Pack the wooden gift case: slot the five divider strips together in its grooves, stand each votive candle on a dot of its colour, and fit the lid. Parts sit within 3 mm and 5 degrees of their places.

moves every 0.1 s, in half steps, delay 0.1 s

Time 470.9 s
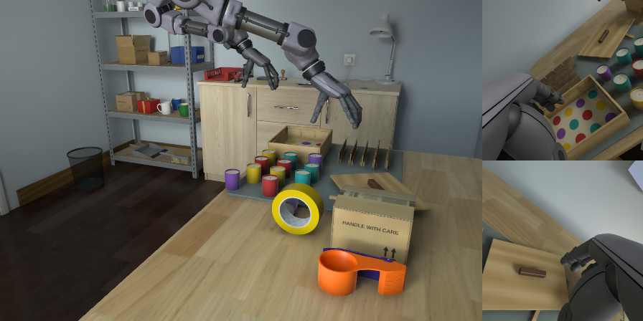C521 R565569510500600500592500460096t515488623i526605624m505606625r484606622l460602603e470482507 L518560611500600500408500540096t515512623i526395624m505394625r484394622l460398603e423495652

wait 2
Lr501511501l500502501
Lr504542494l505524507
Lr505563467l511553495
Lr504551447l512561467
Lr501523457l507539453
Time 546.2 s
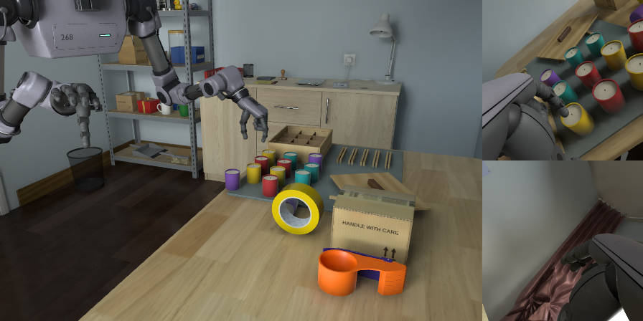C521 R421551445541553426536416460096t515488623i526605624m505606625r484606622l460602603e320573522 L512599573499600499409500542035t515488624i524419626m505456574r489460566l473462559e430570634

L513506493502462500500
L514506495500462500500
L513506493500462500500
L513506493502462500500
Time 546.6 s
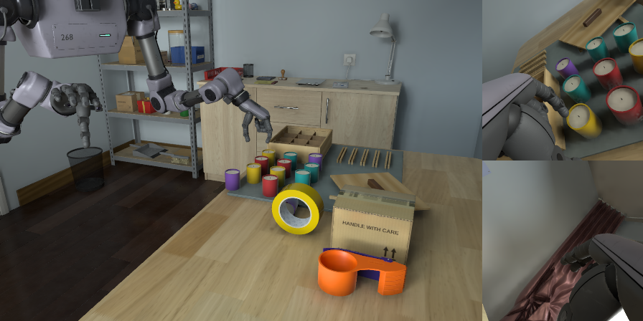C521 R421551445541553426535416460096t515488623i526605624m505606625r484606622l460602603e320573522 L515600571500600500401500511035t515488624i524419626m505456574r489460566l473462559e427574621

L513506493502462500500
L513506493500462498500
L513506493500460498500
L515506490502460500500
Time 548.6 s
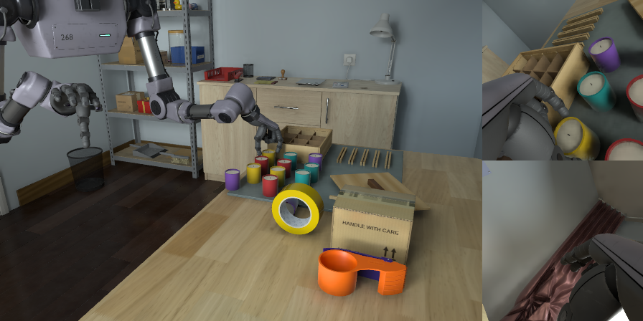C521 R421551445541553426536416460096t515488623i526605624m505606625r484606622l460602603e320573522 L523609566500600500413500450035t515488624i524419626m505456574r489460566l473462559e433574597

Lt500495500i500503500
Lt500494500i499507500
Li499510500
Lt500496500i500505500
Lt500501500i500501500
Lt500494499i499506499m500500499r500500499l500500499
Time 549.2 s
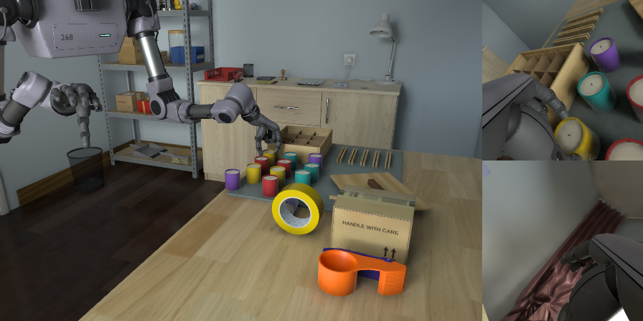C521 R421551445541553426536416460096t515488623i526605624m505606625r484606622l460602603e320573522 L523609566500600500413500450027t515483624i523426626m505456574r489460566l473462559e433574597

Lt501486498i499513497m500500497r500500497l500500497
Lt501481496i498518495
L500484500t502482497m500500497r500500497
L500454500t503481496i499518495m500500497r500500497l500500498
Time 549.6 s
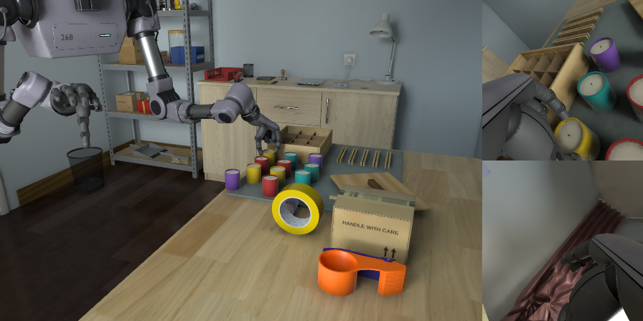C521 R421551445541553426536416460096t515488623i526605624m505606625r484606622l460602603e320573522 L523609566500600500413500450025t514482624i523427625m505456572r489460563l473462557e433574597

L504422502m500500497l500500498
L508404503m500500497r500500497l500500498
L526414515m500500497r500499497l500499498
L552446539
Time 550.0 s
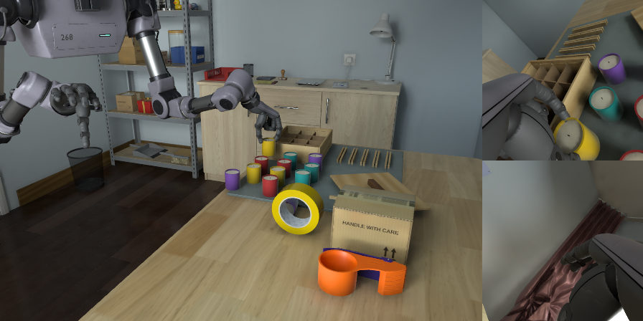C521 R420551445541553426536416460096t515488623i526605624m505606625r484606622l460602603e319573522 L524598567500600500413500450025t514481624i523427625m505456569r489460561l473462555e436573595

L576476558m500500497r500499498l500499498
L587492565
L587498563m500500497r500499498l500499498
L587500563500498500500
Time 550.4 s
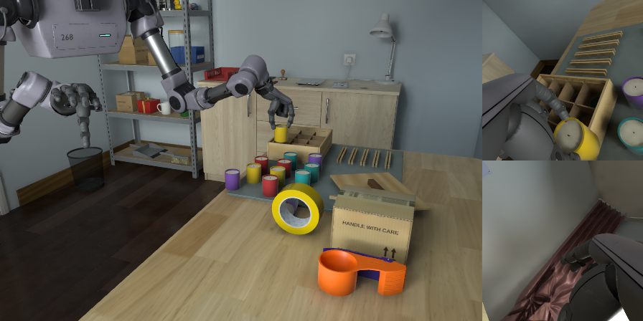C521 R421551445542553426536416459096t515488623i526605624m505606625r484606622l460602603e319573522 L537589577500600500413500450025t514481624i523427625m505456565r488459557l473461553e450569605

L587500563
L587502565m500499499r500499499l500499499
L587502563
L587502563
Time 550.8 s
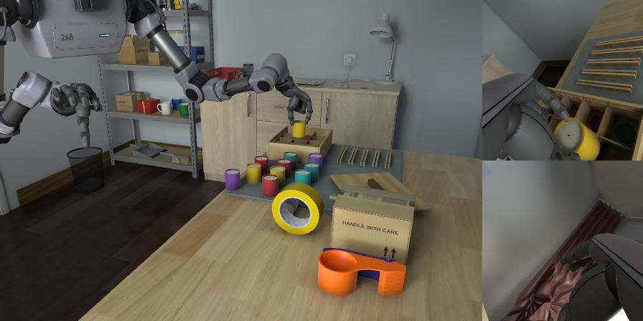C521 R421551445542553426536416460096t515488623i526605624m505606625r484606622l460602603e319573522 L553589588499600500414499449025t514481624i523427625m505456563r488458556l472460551e463561614

L578504558
L565508550
L546510534
L522506516
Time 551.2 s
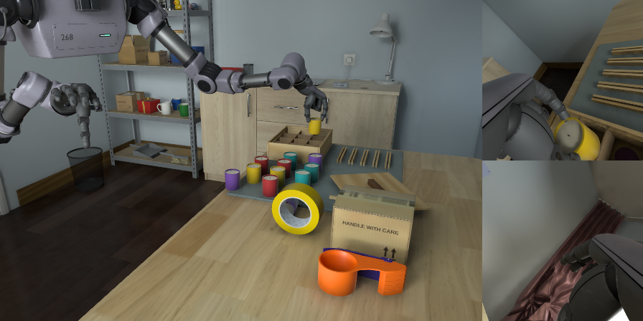C521 R421551445542553426536416460096t515488623i526605624m505606625r484606622l460602603e319573522 L569590601499600500414499449025t514481624i523427625m505455562r488457555l472460551e473553616

Lt504481496
hold
hold
hold
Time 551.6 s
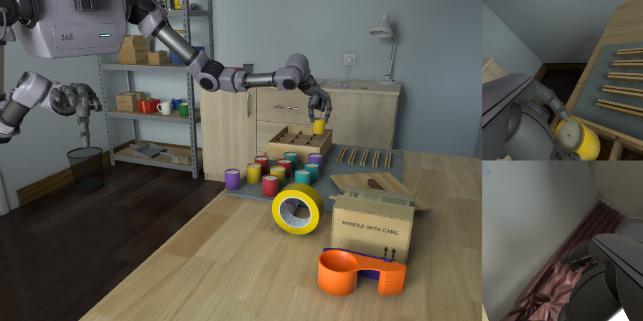C521 R420551445541553426536416460096t515488623i526605624m505606625r484606622l460602603e319573522 L574591604500600500414500449025t514481624i523427625m505455562r488457555l472460551e474552616

hold
L502500498
hold
hold
hold
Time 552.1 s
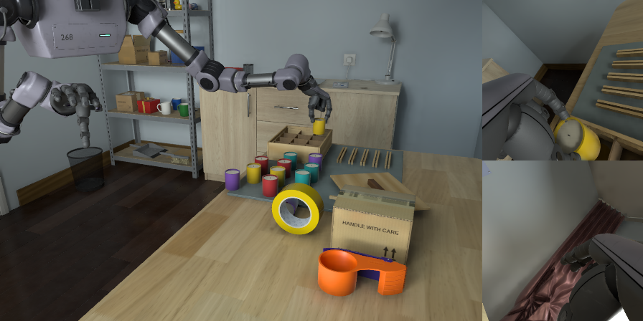C521 R421551445541553426536416460096t515488623i526605624m505606625r484606622l460602603e320573522 L574591604500600500414500449025t514481624i523427625m505455562r488457555l472460551e474552615

L500514502
L500530502498500500500
L498546500
L498552500
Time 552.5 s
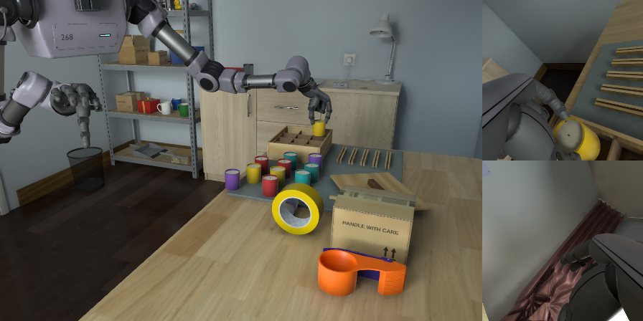C521 R421551445541553426536416460096t515488623i526605624m505606625r484606622l460602603e320573522 L574593604500600500414500449025t514481624i523427625m505455562r488457555l472460551e474552615

L500550500
L500544500
L502530500
L500520500
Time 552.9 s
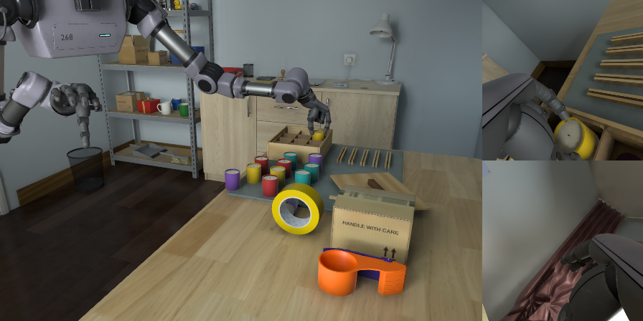C521 R421551445541553426536416460096t515488623i526605624m505606625r484606622l460602603e320573522 L574604604500600499414499449025t514481624i523427625m505455562r488457555l472460551e473553612

L500510500
L500506500
hold
hold
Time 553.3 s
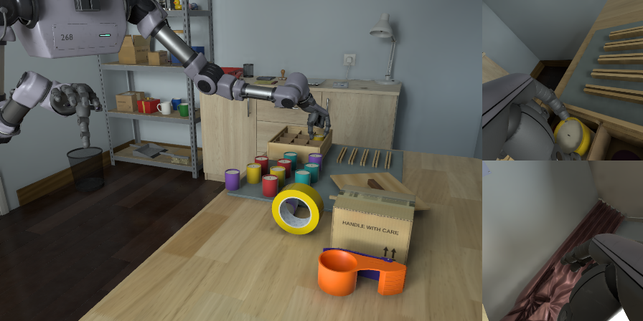C521 R421551445541553426536416460096t515488623i526605624m505606625r484606622l460602603e320573522 L574607604500600499414499449025t514481624i523427625m505455562r488457555l472460551e472554611

Lt504481496
hold
hold
hold
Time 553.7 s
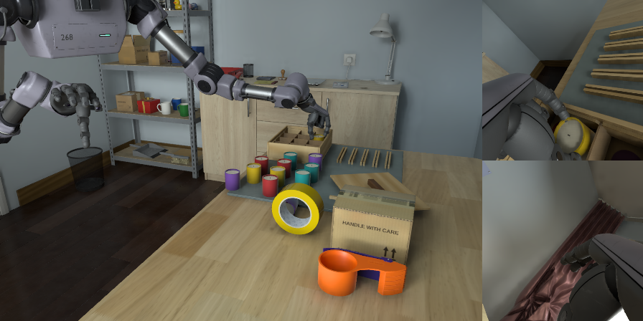C521 R421551445541553426536416460096t515488623i526605624m505606625r484606622l460602603e320573522 L574607604500600499414499449025t515482624i523427625m505455562r488457555l472460551e472554611

L502500500t502490499i499509499
Lt499500500i500501500
L500500500t500501500i500499500
hold
Lt501500500i500498500
hold
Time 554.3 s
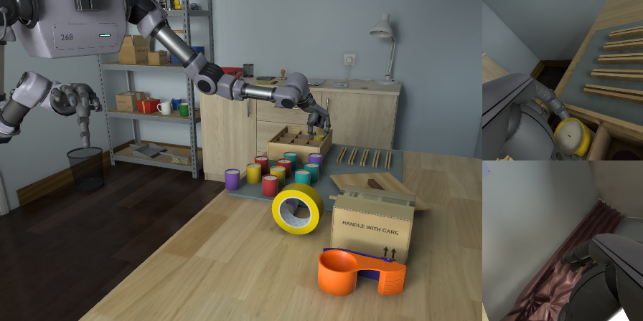C521 R421551445541553426536416460096t515488623i526605624m505606625r484606622l460602603e319573522 L574607604500600499414499449028t515484624i523427625m505455562r488457555l472460551e472554611

L500494500t500501500i500498500
L500484500i500497500
L497468494
L490454483t500499500i500499500m500501503r500501503l500501502
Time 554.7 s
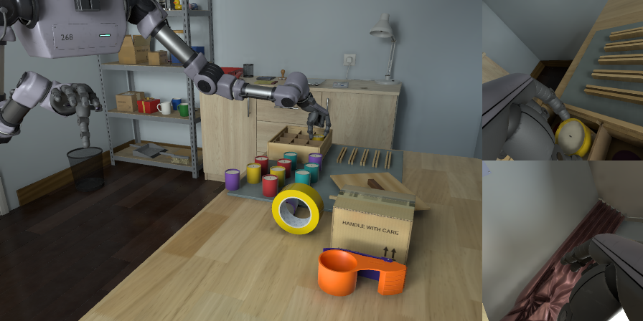C521 R421551445541553426536416460096t515488623i526605624m505606625r484606622l460602603e320573522 L574606604500600499414499449030t515485624i523425625m505455562r488457555l472460551e472554612

L476458462m500501507r500501505l500501504
L459478436m500502507r500501505l500501505
L447498417500500502500m500501507r500501505l500501505
L443506411m500500505r500501505l500501504
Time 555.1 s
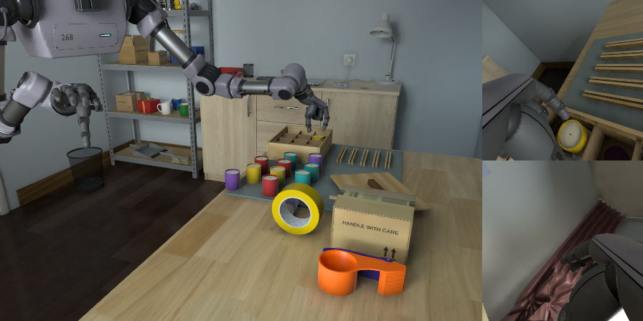C521 R421551445541553426535416459096t515488623i526605624m505606625r484606622l460602603e320573522 L571598599500600499414500449029t515484624i523424625m505456567r488458559l472461553e470556611

L445506413m500499504r500501504l500501504
L447506413r500501503
L445506411
L445506411
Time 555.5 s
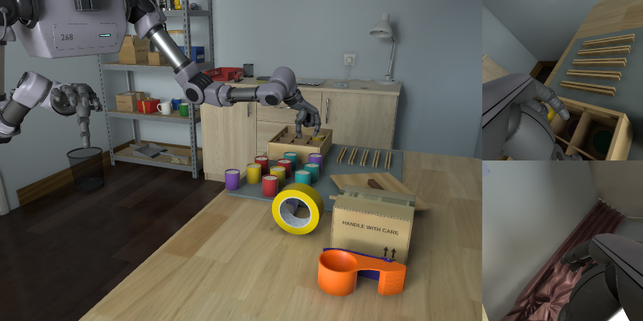C521 R421551445541553426535416459096t515488623i526605624m505606625r484606622l460602603e320573522 L558599579500600499414499449029t515484624i523424625m505457574r489459565l473462559e462562601

L445506413
L445506413502500500500
L445506411i500499500
L445508413
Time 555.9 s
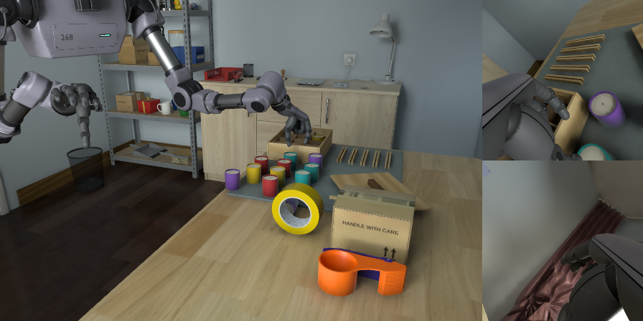C521 R421551445541553426535416459096t515488623i526605624m505606625r484606622l460602603e320573522 L546600561500600500414500449029t515484624i523424625m505456574r489460566l473462560e454565587

L452512423
L459518436
L474518458
L488510481
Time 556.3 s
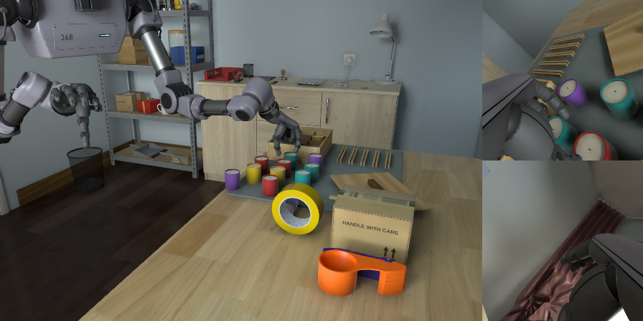C521 R421551445541553426536416460096t515488623i526605624m505606625r484606622l460602603e320573522 L536602545500600500414500449029t515484624i523423625m505456574r489460566l473462560e446565575

hold
hold
hold
hold
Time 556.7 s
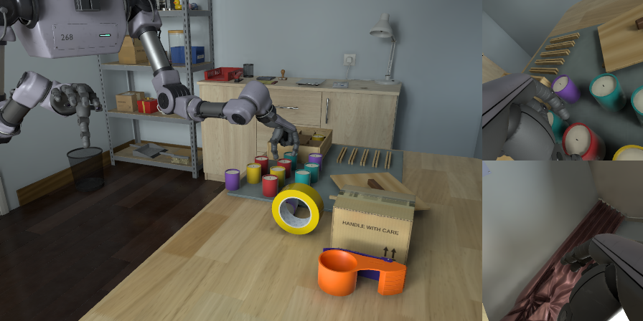C521 R421551445541553426536416459096t515488623i526605624m505606625r484606622l460602603e320573522 L535604542500600500414500449029t515484624i523423625m505456574r489460566l473462560e445565574

L500510500t500502500i500498500
L500520500t500504500i500496500
L498528500
L498524500
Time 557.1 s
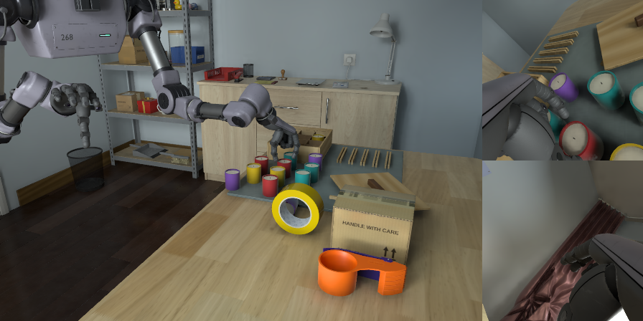C521 R421551445541553426536416460096t515488623i526605624m505606625r484606622l460602603e320573522 L535606542500600500414500449033t515486624i523420625m505456574r489460566l473462560e445565574

L500516500
hold
hold
hold
Lt500496500i500503500
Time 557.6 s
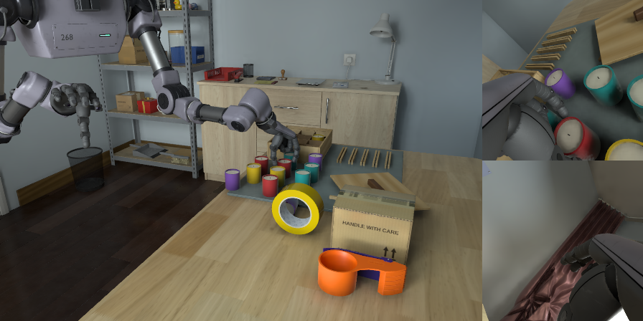C521 R421551445541553426536416460096t515488623i526605624m505606625r484606622l460602603e320573522 L534609542500600500414500449035t515488624i524419625m505456574r489460566l473462560e444565574

Lt500494500i499507500
Li499510500
Lt500496500i500504500
Lt500501500i500499500
Lt501494499i500506499m500500499l500500499
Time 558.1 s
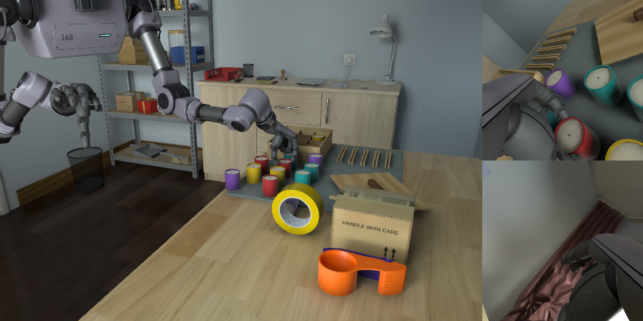C521 R421551445541553426536416460096t515488623i526605624m505606625r484606622l460602603e320573522 L534609542500600500414500449028t515483624i523425625m505456574r489460566l473462560e444565574

Lt501487498i499513498m500500497r500500497l500500497
Lt501482497i498518496
L500484500m500500497r500500497
L500452500t502480496i498518495m500500497r500500497l500500498
L502420502m500500497l500500498
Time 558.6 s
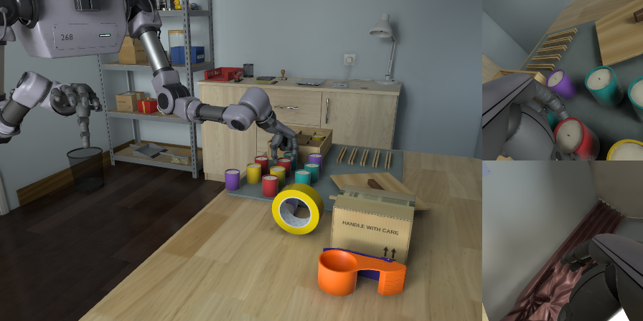C521 R421551445541553426536416460096t515488623i526605624m505606625r484606622l460602603e320573522 L534608542500600500414500449025t514482624i523427625m505456571r489460563l473462557e444565574

L507400505t504481496m500500497r500500497l500500498
L519414528m500500497r500499497l500500498
L536450561
L551480587m500500497r500499498l500499498
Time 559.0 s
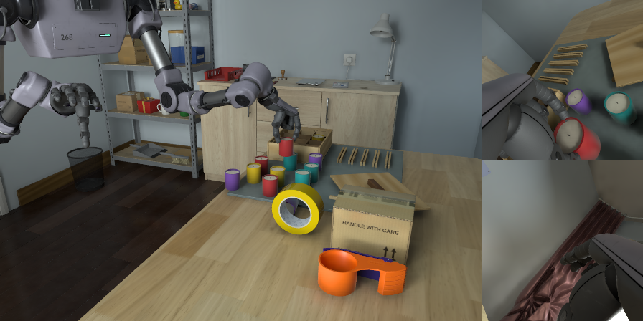C521 R421551445542553426536416460096t515488623i526605624m505606625r484606622l460602603e319573522 L537590546500600500414500449024t514481624i523427625m505456567r488459559l473462554e447564574

L556494597
L556498597m500499497r500499498l500499498
L556500595
L558500595
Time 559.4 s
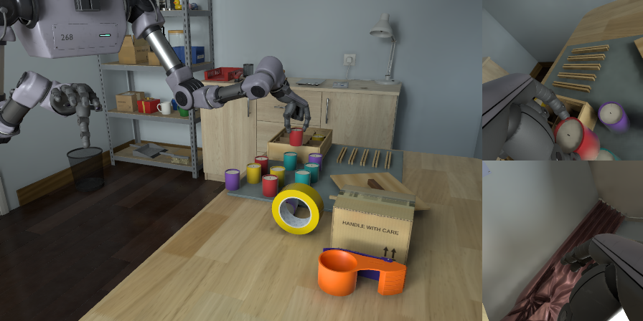C521 R421551445542553426536416460096t515488623i526605624m505606625r484606622l460602603e319573522 L548589565500600500414500449025t514481624i523427625m505456563r488458557l473461552e456563588

L558500595r500499499l500499499
L556500593
L554502595
L556500597
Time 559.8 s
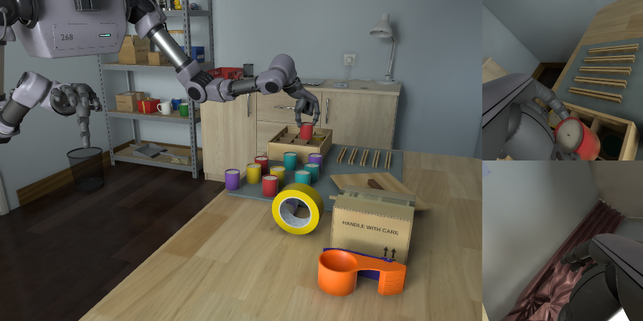C521 R421551445542553426536416460096t515488623i526605624m505606625r484606622l460602603e319573522 L560589584499600500414500449025t514481624i523427625m505455563r488457555l472460551e465560604

L556500595
L556498593
L556500595
L553502589
